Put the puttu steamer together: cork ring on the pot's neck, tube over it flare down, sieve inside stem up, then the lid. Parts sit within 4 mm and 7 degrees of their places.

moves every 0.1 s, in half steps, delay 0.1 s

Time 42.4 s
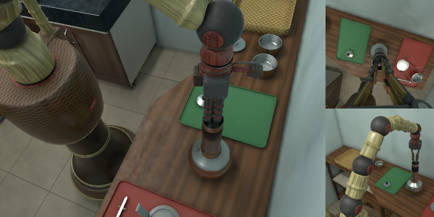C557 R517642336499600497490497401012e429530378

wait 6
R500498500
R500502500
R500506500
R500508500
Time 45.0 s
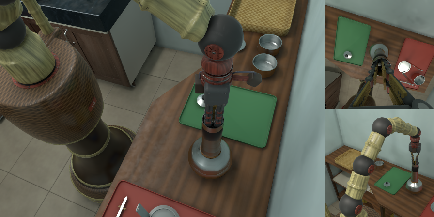C557 R517649336499600497490497401012e432533377

hold
R496496500500500500510
R498496499500500500505
R498496499
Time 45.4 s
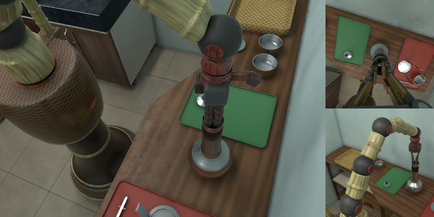C557 R517649336499600497490497401012e432533377

hold
hold
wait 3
R497482501
R497466501
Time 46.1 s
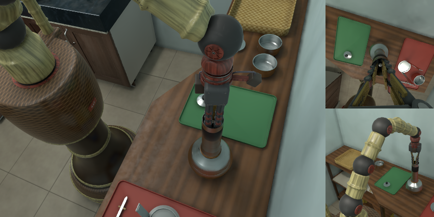C557 R517649336499600497490497401016e432533377

R497448501501498498500
R495448504500496496503
R497472526502492492500
R498508552502488488505
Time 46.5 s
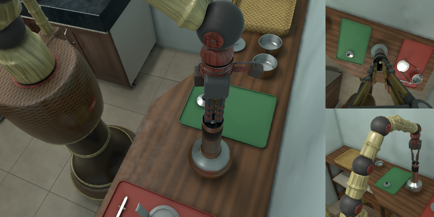C557 R517641336500600497491497400017e428529378

R499544571502486488500
R498562577502488488505
R496572580502488488500
R494598584506488490500
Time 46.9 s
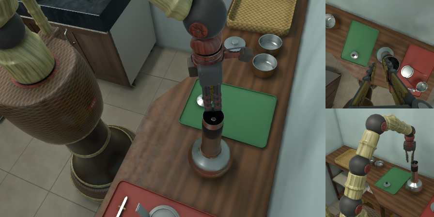C557 R518644346508600498499498400022e425525383

R495606578506488490500
R493606570505488491493
R487614568505488491500
R485630567509488491497
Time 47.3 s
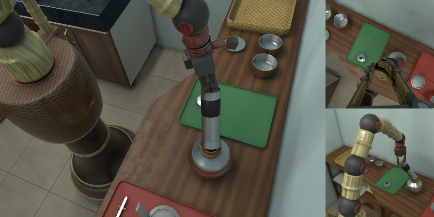C557 R519656367520598499508498400029e427526389

R490632563511488492500
R503592568510488487505
R495568582508488486500
R485564588506488485500
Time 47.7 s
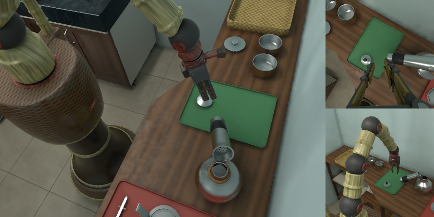C557 R520680380525597504517500401035e434533393

R490568579504488484500
R496576564503488486500
R500578541504490489500
R499572522503492490503
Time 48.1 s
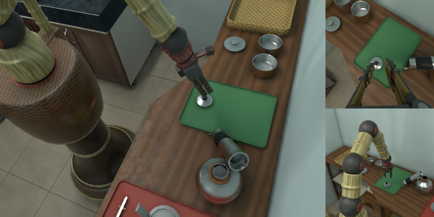C557 R518695397534594508525500403035e438542398

R498554508502494492500
R496532503503494495500
R498514499
R498504499501500498500
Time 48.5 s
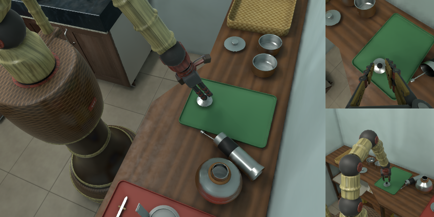C557 R518707401538592512530500405038e436555399

hold
hold
hold
R497498498
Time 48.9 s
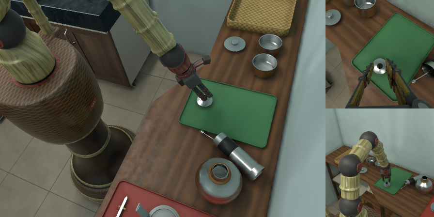C557 R519708401539591512530500405038e436556399

hold
R497502498501500498496
R497510498
R497516498502500497493
R498520499
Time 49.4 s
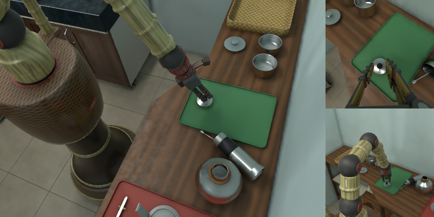C557 R519709401539591512530500405038e435557399

R497520498501500498493
R498516499
R496512500
hold
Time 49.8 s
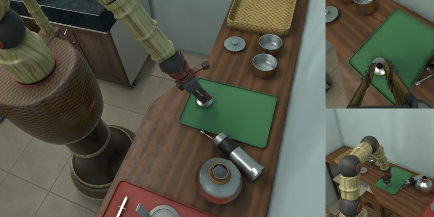C557 R519714401540591513530501405029e435563399

hold
hold
R498496499500500500485
hold
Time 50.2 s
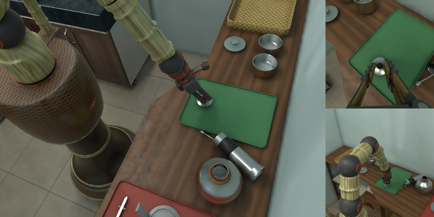C557 R519714401540591513530500405029e434563399

hold
hold
hold
hold
